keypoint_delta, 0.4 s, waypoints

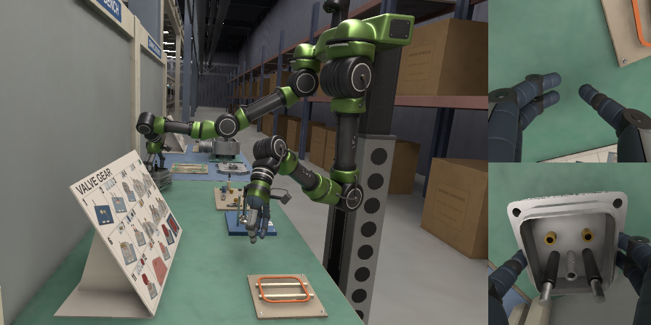R -388 350 1444, 1 100 0, -30 1 -95, 89, tips 0 -53 145, 12 54 147, -12 54 147. L 54 358 814, 0 100 0, -39 0 -92, 20, tips 0 19 145, 12 -18 146, -12 -18 147. Base. Camera 437, 1 19 98, 100 -6 0

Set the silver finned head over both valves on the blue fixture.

R501481500494500486503500514t500539493i500468497m500468497 L502500500501500504497500495t500500500i500500500m500500500 B500500500
